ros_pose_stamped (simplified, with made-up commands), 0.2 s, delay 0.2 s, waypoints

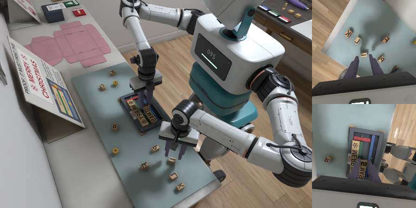R 386 -77 867, 0 0 -100, -100 -5 0, 27. L 397 197 864, 0 0 -100, 76 -65 0, 40. Base. Camera 692 503 1626, -35 -56 -75, -88 47 7
right_pose: {position: {x: 0.3857, y: -0.0769, z: 0.8668}, orientation: {x: -0.726, y: 0.687, z: 0.000, w: 0.001}}
right_gripper: {position: 0.0272}
left_pose: {position: {x: 0.3966, y: 0.1974, z: 0.8636}, orientation: {x: -0.909, y: -0.417, z: -0.001, w: 0.000}}
left_gripper: {position: 0.0401}
base: {forward: 0.0000, left: 0.0000, turn_left: 0.000}

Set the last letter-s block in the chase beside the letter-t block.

right_pose: {position: {x: 0.3861, y: -0.0773, z: 0.8444}, orientation: {x: -0.730, y: 0.683, z: -0.001, w: 0.002}}
right_gripper: {position: 0.0232}
left_pose: {position: {x: 0.3965, y: 0.1975, z: 0.8432}, orientation: {x: -0.906, y: -0.422, z: 0.000, w: -0.001}}
